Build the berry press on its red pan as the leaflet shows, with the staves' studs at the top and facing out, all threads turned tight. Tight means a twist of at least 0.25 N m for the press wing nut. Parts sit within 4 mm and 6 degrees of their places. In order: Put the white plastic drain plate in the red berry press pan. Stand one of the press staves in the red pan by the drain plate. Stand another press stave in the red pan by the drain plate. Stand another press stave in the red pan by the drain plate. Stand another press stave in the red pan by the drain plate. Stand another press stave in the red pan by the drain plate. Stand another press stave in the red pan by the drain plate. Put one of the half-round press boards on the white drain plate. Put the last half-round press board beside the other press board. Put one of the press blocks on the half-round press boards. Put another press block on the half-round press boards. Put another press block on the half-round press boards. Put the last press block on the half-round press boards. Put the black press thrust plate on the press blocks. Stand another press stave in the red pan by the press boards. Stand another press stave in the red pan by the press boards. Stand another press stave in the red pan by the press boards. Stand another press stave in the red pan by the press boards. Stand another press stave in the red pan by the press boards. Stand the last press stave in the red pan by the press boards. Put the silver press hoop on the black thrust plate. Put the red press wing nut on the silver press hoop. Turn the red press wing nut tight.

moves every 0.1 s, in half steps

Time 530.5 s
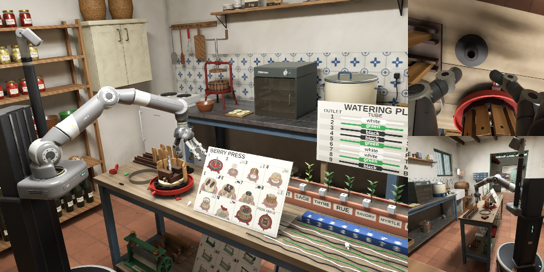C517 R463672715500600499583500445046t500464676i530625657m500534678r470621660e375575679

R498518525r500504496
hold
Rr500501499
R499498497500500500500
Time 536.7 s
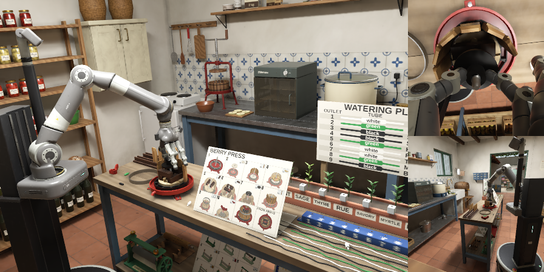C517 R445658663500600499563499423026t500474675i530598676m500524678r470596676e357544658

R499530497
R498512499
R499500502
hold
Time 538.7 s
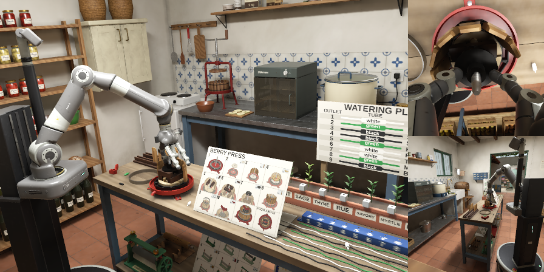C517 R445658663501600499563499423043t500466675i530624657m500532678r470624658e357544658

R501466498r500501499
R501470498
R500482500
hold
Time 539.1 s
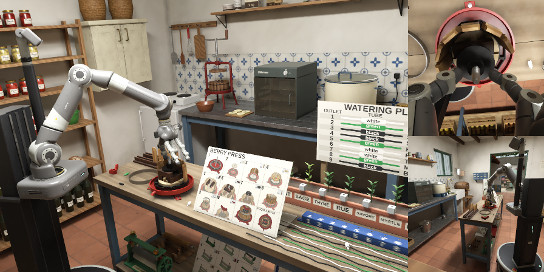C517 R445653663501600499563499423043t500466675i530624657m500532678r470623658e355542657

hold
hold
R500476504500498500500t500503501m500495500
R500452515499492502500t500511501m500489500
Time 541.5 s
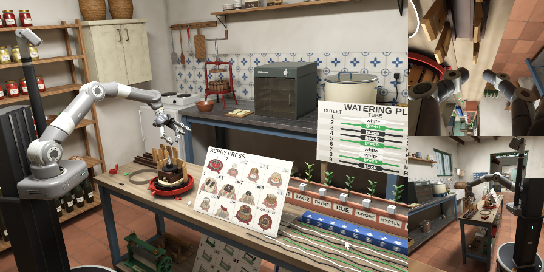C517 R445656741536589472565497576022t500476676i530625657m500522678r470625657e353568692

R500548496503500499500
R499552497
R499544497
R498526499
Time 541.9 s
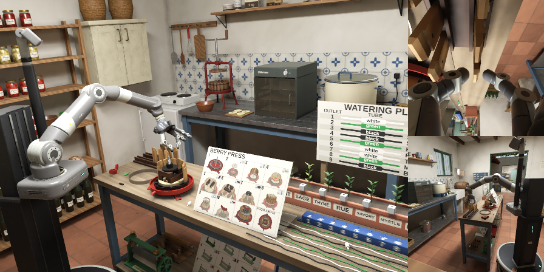C517 R445667741536589473565496576022t500476676i530625657m500522678r470625657e354570694

hold
hold
hold
Rt500504500m500496500
Rt500505500m500495500
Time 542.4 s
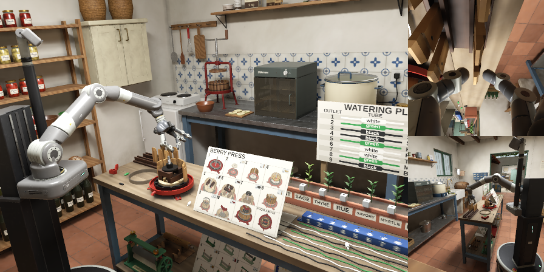C517 R445667741537589473565496576021t500477676i530625657m500521678r470625657e354570694

Rm500495500
Rt500505500m500495500
Rt500505500m500495500
Rt500505500m500495500
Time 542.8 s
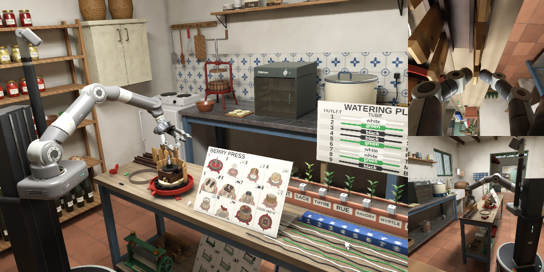C517 R445667741537589473565496576010t500482676i530625657m500515678r470625657e354570694

Rt500505500m500495500
Rt500504498m500493497r500499501
Rt500513494i500495504m500479489r500496504
Rt500521489i500493506m500466480r500493506
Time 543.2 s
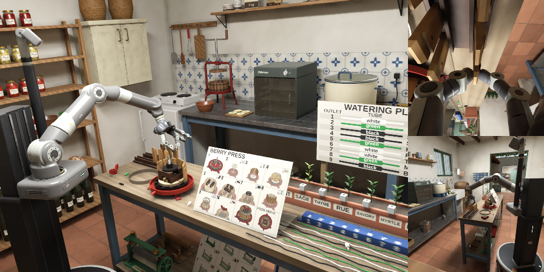C517 R445667741537589473565496576003t500485675i530624658m500512678r470624658e354570694

Rt500524487i500493506m500463477r500491507
R500500500501498498500i500492506m500463478r500490508
R500498500503498497500i500492506r500494505
R498490499i500492506r500497502
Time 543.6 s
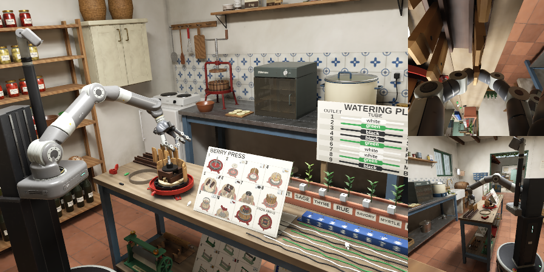C517 R445667741538589474564495576001t500487675i530614666m500511677r470611668e353569693

R499484497i500492505r500498501
R500482500i500492505r500498501
R500480500i500493504r500496502
R500480500i500492504r500495503
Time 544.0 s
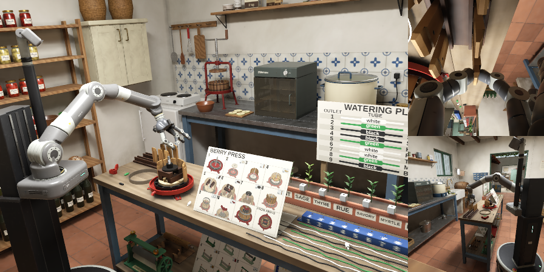C517 R445664741538589475564494576001t500487675i530606671m500511677r470608670e353567692

R501478498r500495503
R500464496i500494503r500495503
R501448487500506500500i500495502
R506432467500518500500
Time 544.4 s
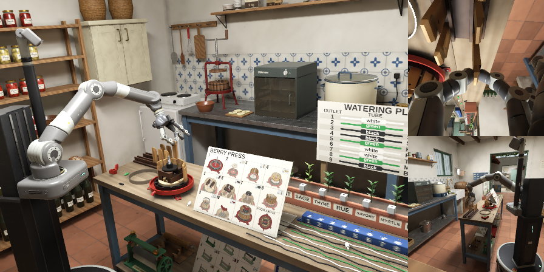C517 R445657740538589475565494576001t500487675i530598675m500511677r470602674e352564691

R511426446500528500500
R516434424499538502500
R519448408497546501500
R522460396497554501500
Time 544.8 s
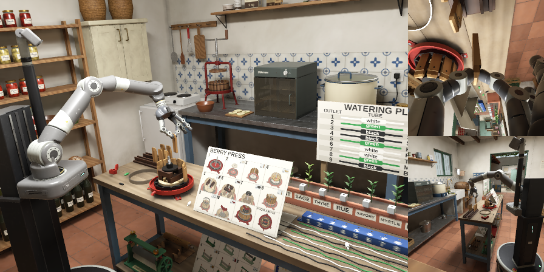C517 R447642726531589467581494559001t500487675i530595676m500511677r470601674e353560686

R523464388499558502500
R524466382499560502500
R525466380499562502500
R525466380499562502500
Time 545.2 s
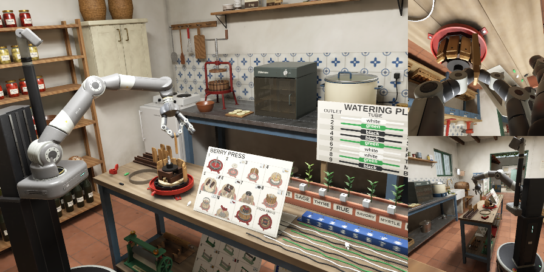C517 R452633698510589456599495513001t500487675i530595676m500511677r470601674e360560680

R526468378499562502500
R526468378498560504500
R526468382498558504500
R522474396499552502500
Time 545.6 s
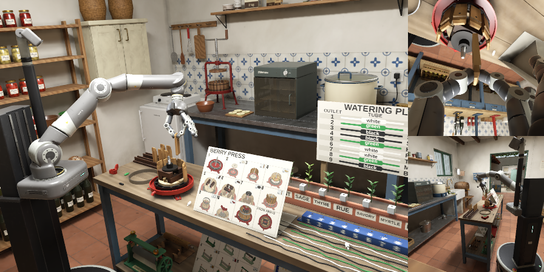C517 R457625672489589456594496467001t500487675i530595676m500511677r470601674e371563671

R516484409499546502500
R515504417497540501500
R514528428499534502500
R510556452500524500500
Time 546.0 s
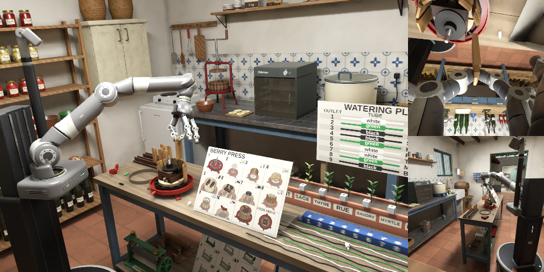C517 R460625655476589461581496442001t500487675i530595676m500511677r470601674e381568663

R504580476498512499500e508516508
R500596496e503518519
R501598503e503518517
R500580500e503516512
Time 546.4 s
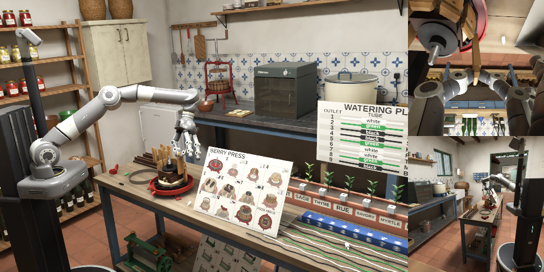C517 R461646650472589463576496435001t500487675i530595676m500511677r470601674e383572665

R500556500e500510509
R499530502e499504506
Re497498503
hold
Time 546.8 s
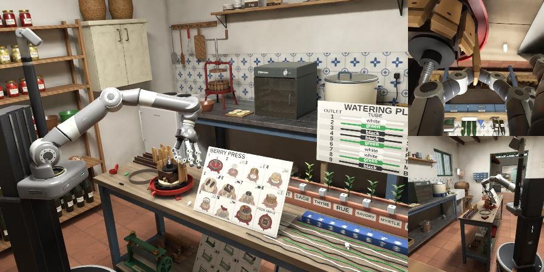C517 R461654650473589463576496435001t500487675i530595676m500511677r470601674e384574666

hold
R497510503503496499500
R496520505503494499500
R497522503
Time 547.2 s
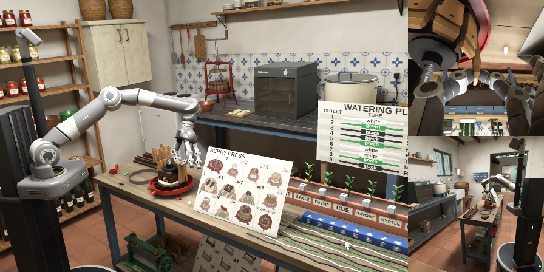C517 R461656651474589463577497436001t500487675i530595676m500511677r470601674e383573666

R499522502
R497524501
R494524504
R497516503500500500500
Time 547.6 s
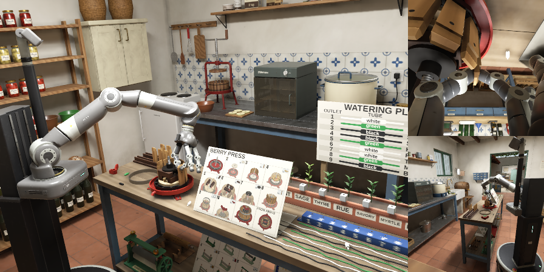C517 R460662651474589463577496437001t500487675i530595676m500511677r470601674e383575668

R499506502
hold
hold
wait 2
R497500501
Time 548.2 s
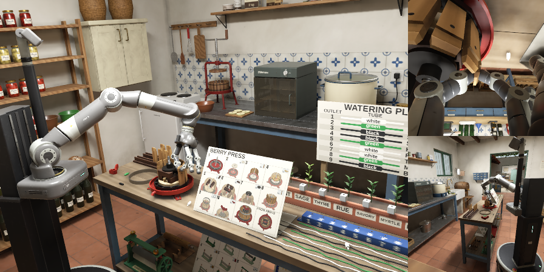C517 R460663651474589463577496437001t500487675i530595676m500511677r470601674e383575668

hold
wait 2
Rt500512495m500480491
Rt500499500m500499500
Rt500498500m500501500
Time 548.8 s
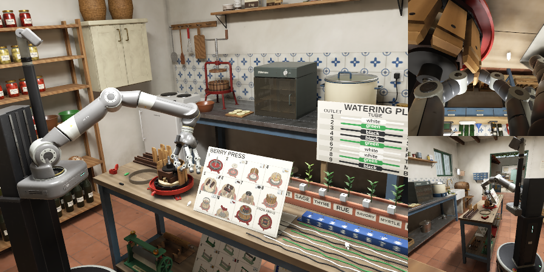C517 R460663652474589463577496437003t500486675i530595676m500512678r470601674e383575668

Rt500498500m500502500
Rt500497499m500503499
Rt500493500i500508496m500507500r500507496
Rt500493500i500516491m500508500r500514491
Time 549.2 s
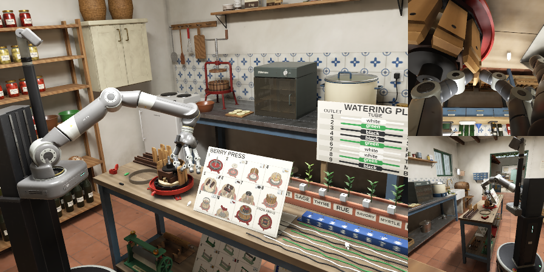C517 R460663652474589463577496437009t500483675i530595676m500515677r470601674e383575668

Rt500495501i500517491m500505501r500518488
Ri500516490r500515488
Ri500513490m500501500r500510492
Ri500511491r500506494
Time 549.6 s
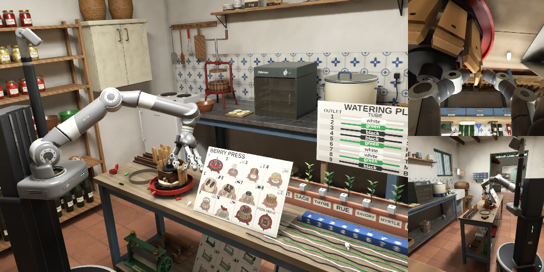C517 R460663652474589463577496437021t500477676i530615665m500521678r470619662e383575668

Rr500504497
R500486500r500502498
R500466500
R498452504500498500500i500501499
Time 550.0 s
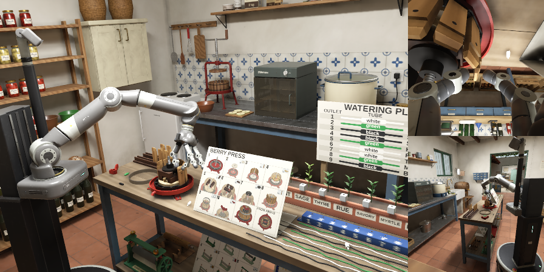C517 R460659652474589463578496437021t500477676i530624658m500522678r470622659e382573667

R500452511500496500500r500504496
R501464522500492500500r500505496
R501482538499486502500
R499494556499478502500r500503497
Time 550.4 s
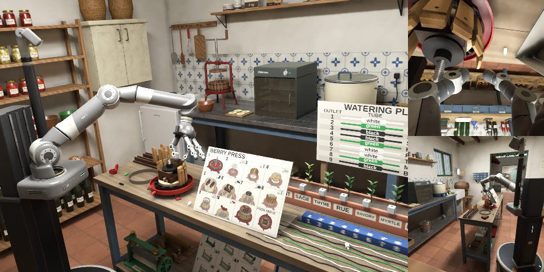C517 R460651657477589462582497442021t500477676i530624657m500522678r470624658e380571668

R497502580500472500500
R496504599500464500500
R492504612500456500500
R487504619500452500500
